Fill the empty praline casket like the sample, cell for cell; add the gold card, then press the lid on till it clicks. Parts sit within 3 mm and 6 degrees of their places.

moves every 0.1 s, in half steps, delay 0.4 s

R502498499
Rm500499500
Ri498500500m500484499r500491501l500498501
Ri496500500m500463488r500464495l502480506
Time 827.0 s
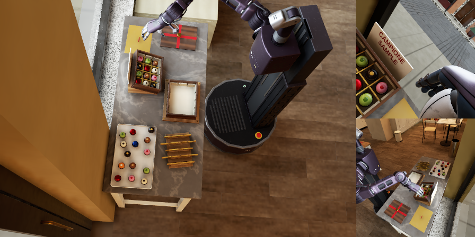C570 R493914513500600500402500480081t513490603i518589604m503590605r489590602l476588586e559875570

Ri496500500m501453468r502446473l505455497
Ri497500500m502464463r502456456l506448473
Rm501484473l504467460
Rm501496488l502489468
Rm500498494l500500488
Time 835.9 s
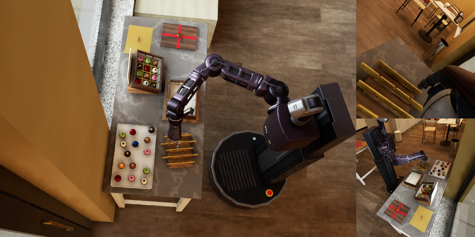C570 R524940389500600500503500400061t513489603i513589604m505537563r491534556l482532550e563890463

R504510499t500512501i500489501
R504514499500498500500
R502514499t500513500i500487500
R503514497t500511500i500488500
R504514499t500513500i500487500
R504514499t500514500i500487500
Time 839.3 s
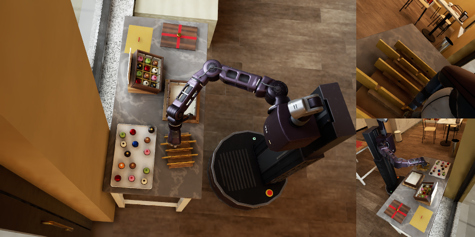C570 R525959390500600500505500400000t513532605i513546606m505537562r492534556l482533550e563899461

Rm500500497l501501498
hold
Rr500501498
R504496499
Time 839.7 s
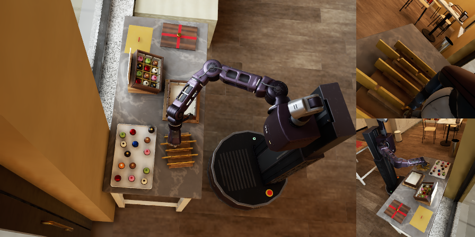C570 R525959390500600500505500400000t513533605i514545606m505537561r492534554l482533549e563899461

R504472499
R502442499e498464507
R501420504500504500500
R502420512500512500500
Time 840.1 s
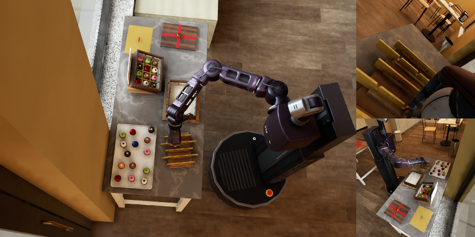C570 R525959390500600500505500400000t513533604i514546606m505537558r492534552l482534547e563899461

R502444527501524502500
R501474539501534502500
R504494547499540502500
R504500547499540502500
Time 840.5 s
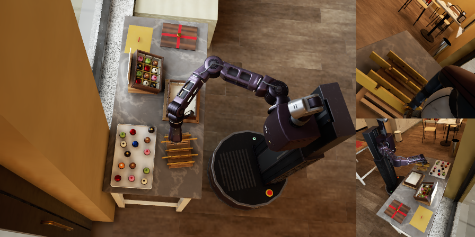C570 R525948390500600500503500400000t513533605i514545606m505537558r492534551l482534547e563894463

R503500545499540502500
R503500545500540500500
R504498547500540500500e533486540
R504498547499540502500e535486540
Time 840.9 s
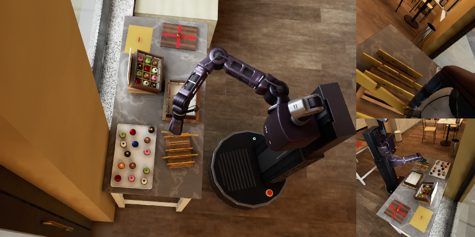C570 R525943398498600500480500402000t513533605i514545606m505537558r492534551l482534547e568889471

R504498547499540502500
R504500547501540502500
R502498548501542502500
R501498546501542502500
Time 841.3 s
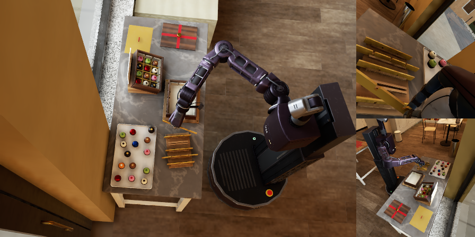C570 R526943406498600500458499409000t513533605i514545606m505537558r492534551l482534547e574887480

R502498548499542502500
R502498548499540502500
R502500548501540502500
R503500545501540502500
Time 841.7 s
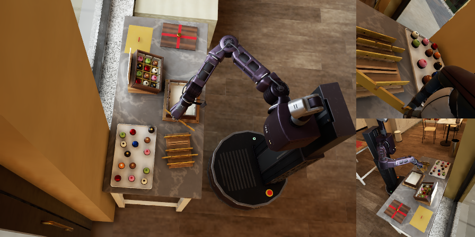C570 R526943417496600500432498427000t513533605i514545606m505537558r492534551l482534547e581886486

R503500545501540502500
R502498548501540502500
R502498548501540502500
R502500548501542502500
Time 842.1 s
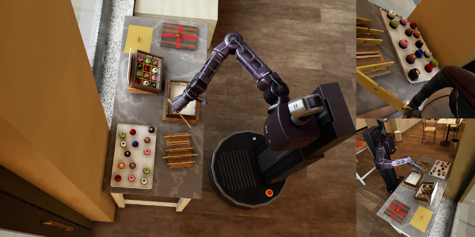C570 R526943427495600501415496448000t513533605i514545606m505537558r492534551l482534547e586887491

R503500545499540502500
R501500546499540502500
R502498543501540502500
R502500541500536500500
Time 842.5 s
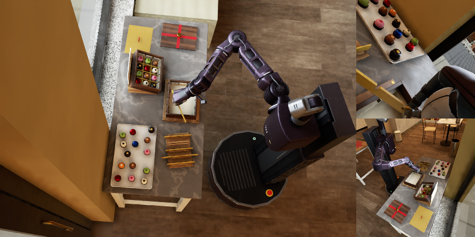C570 R526943436494600502404495473000t513533605i514545606m505537558r492534551l482534547e591888495

R501504531500528500500
R501510523501520502500
R501508510
R501504502502504499500
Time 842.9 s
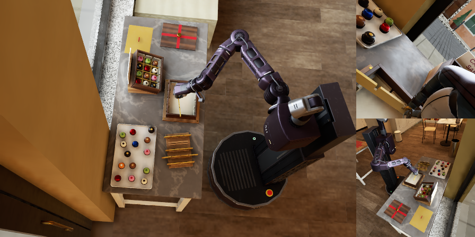C570 R526943446493600503400493500000t513533605i514545606m505537558r492534551l482534547e594889497

R501500498
hold
hold
hold
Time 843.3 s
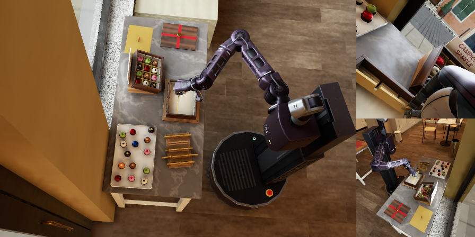C570 R526944450493600504401493512000t513533605i514545606m505537558r492534551l482534547e595889497

hold
R499500498
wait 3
R505500503499502498500
R507504508499504498500
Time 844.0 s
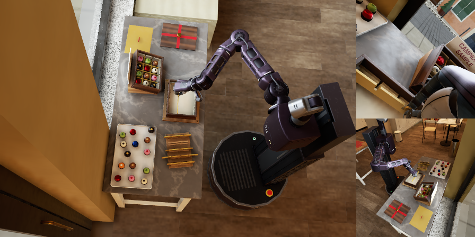C570 R526944450494600504401493512000t513533605i514545606m505537558r492534551l482534547e595889497

R506504507
R502506501
R501508498502500499500
R501512498e493494498
R501510496e495494497
R500508494
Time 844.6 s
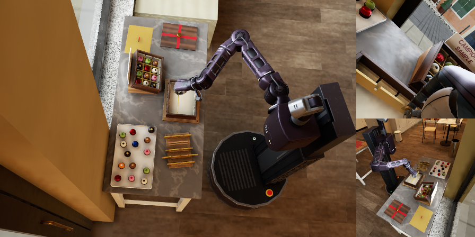C570 R527945451495600504401494514000t513533605i514545606m505537558r492534551l482534547e596889497

R501510496498500501500
R502512499496500499500
R501514502494500500500t502504498
R501516502494500500500
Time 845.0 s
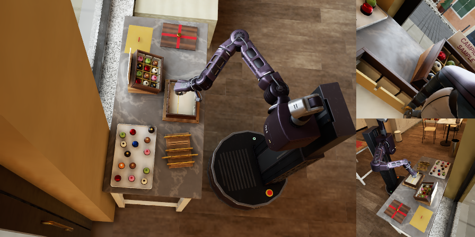C570 R527947451495600505401494514000t513533605i514545606m505537558r492534551l482534547e595889497

hold
R502504499498500501500
hold
hold
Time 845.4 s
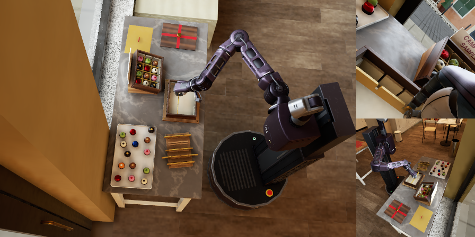C570 R527950451495600502401495514000t513533604i514545606m505537558r492534551l482534547e595889497

hold
R501500498501498502500
R501502498499492504500
R502506499497492505500
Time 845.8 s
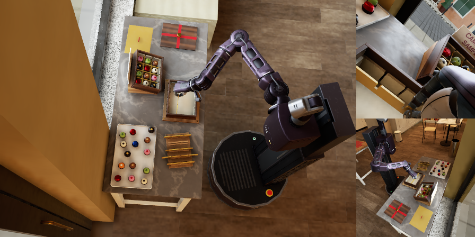C570 R527951451495600500401495514000t514533604i514545606m505537558r492534551l482534547e595890497

R502508499499494504500
R502510499
R501512498
R499512498
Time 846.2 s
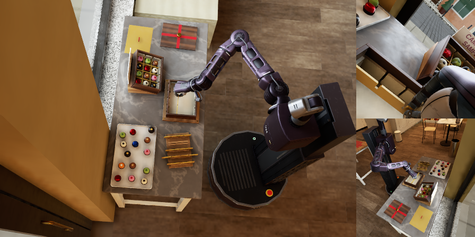C570 R527951451494600500401494512000t514533604i514545606m505537558r492534551l482534547e596890498

R499512498
R499512498
R501512498
R501512498
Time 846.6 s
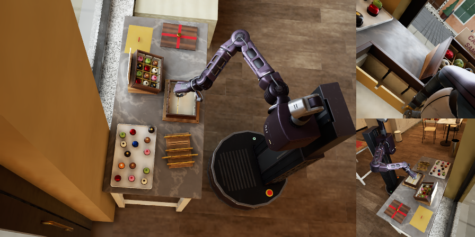C570 R527953451492600499401492510000t514533604i514545606m505537558r492534551l482534547e597891498

R502512499
R502512499
R502510499
R501510498
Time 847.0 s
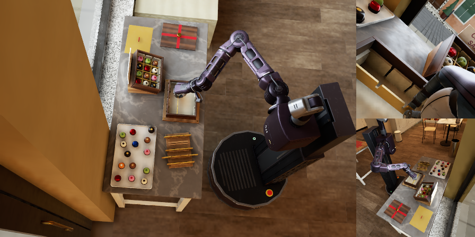C570 R527956451492600500401492510000t514533604i514545606m505537558r492534551l482534547e596891497

R501508498
hold
hold
hold
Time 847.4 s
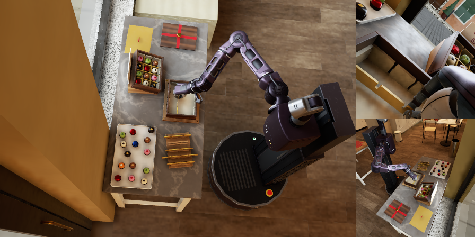C570 R527958451492600499401492510000t514533604i514545606m505537558r492534551l482534547e596892497

R499498498t500502499i500497499
R499496498t500501500i500499500
R499494498t500498500i500502500
R502490499t500496500i500504500
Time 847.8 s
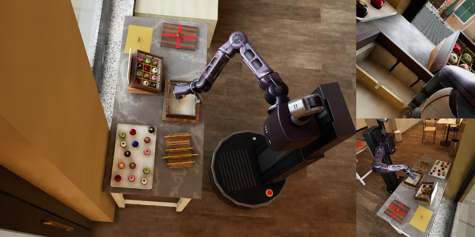C570 R527960451492600500401492510000t514533604i514545606m505537558r492534551l482534547e595892497

R502468499t500494500i499508499m500500501r500500501l500500501
R501442496m500500503r500500502
R502428485500492500500i499504500m500499503l500499502
R502434470499482498500m500500503r500500502l500499502
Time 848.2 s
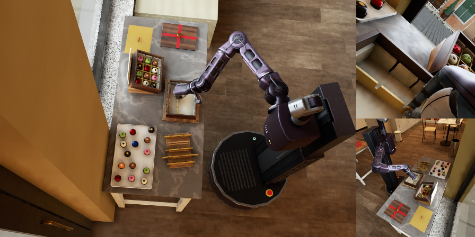C570 R527959451492600499401492510000t513532604i514546606m505537558r492534551l482534547e595892497

R501458454501472498500r500500502l500499502
R499480440502464499500
R501496433502460499500m500500501
R501500433502458499500r500500501
